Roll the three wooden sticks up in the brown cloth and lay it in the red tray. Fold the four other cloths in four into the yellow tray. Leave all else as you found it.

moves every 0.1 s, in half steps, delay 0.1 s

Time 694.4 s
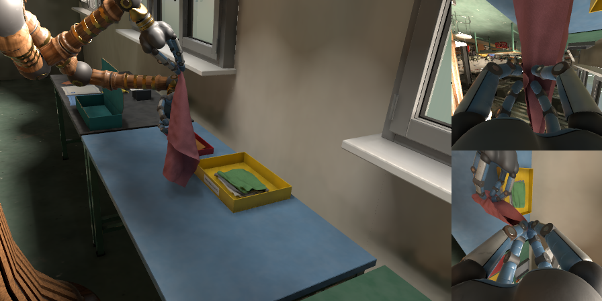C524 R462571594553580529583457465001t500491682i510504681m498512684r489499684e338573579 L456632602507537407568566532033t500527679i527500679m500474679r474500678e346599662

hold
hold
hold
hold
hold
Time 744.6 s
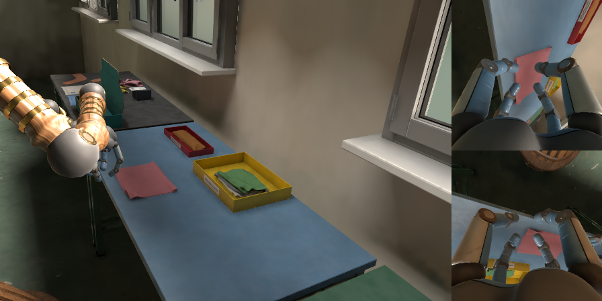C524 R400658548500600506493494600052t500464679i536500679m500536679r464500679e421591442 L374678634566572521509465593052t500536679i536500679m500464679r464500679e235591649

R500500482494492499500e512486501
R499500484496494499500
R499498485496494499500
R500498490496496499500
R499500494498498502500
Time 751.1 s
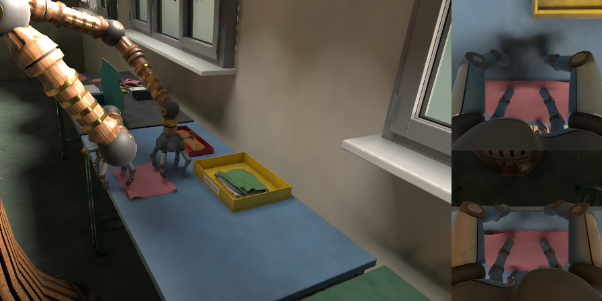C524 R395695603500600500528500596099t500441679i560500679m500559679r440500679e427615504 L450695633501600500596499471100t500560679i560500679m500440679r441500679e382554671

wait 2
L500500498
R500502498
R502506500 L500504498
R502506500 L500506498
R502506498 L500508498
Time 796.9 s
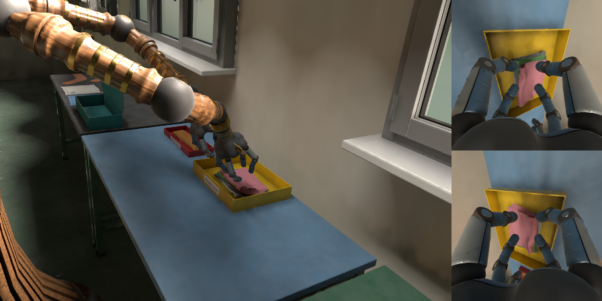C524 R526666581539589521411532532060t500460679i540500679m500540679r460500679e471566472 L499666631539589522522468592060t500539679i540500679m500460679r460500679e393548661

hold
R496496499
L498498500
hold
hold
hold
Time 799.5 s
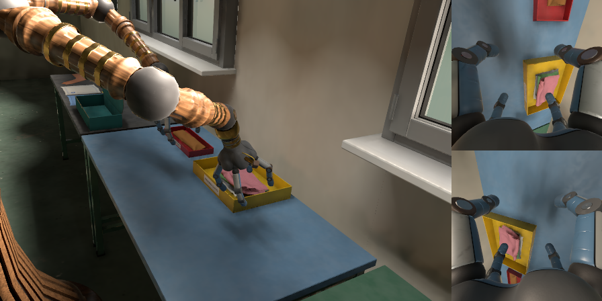C524 R529658538534592519407529522149t500416679i584500679m500584679r416500679e465553437 L458652646530594516525476594149t500584679i584500679m500415679r416500679e366532687

R497496458498496500500 L459494512499500504500
R495496464 L461496510499500504500
R498496473498498502500 L472496508
R497498483 L480496506
R498498491
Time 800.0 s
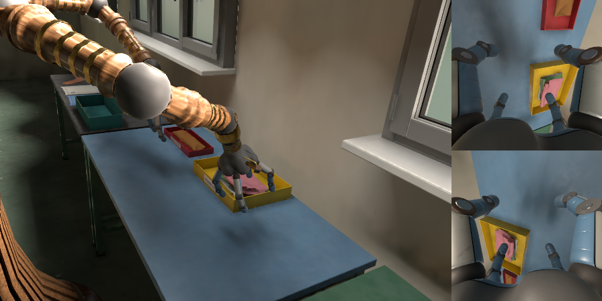C524 R528658528532593518406529519149t500416679i584500679m500584679r416500679e462550430 L448651648527595515526478594149t500584679i584500679m500415679r416500679e359529691

L496500501
hold
hold
hold
hold
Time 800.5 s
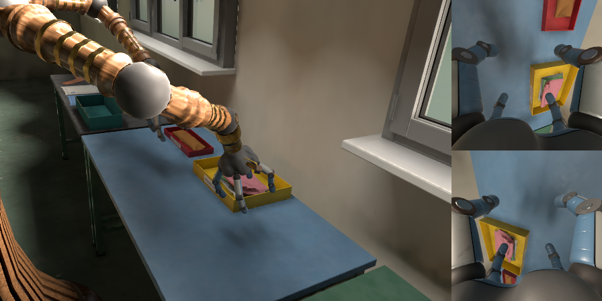C524 R528658527532593518406529519149t500416679i584500679m500584679r416500679e462550429 L448651649527595515526478594149t500584679i584500679m500415679r416500679e358529692

hold
hold
hold
hold
hold
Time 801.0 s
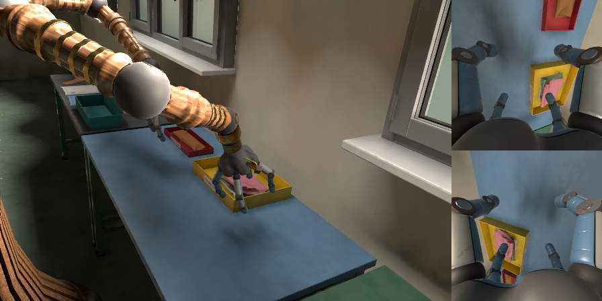C524 R528658527532593518406529519149t500416679i584500679m500584679r416500679e462550429 L448651649527595515526478594149t500584679i584500679m500415679r416500679e358529692

done
